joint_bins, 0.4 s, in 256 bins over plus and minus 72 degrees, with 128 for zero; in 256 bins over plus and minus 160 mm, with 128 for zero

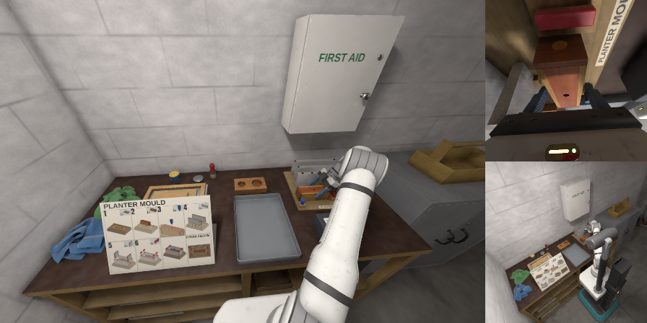R joints 38 55 69 27 79 42, 593 -296 63, 1 55 -83, -100 2 0, 74. Torso joints 477. Base. Head -5 36. Camera 11 142 704, 81 -7 -59, -9 -100 0

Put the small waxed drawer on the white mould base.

128 128 128 128 127 128 172 128 128 128 128 128 128
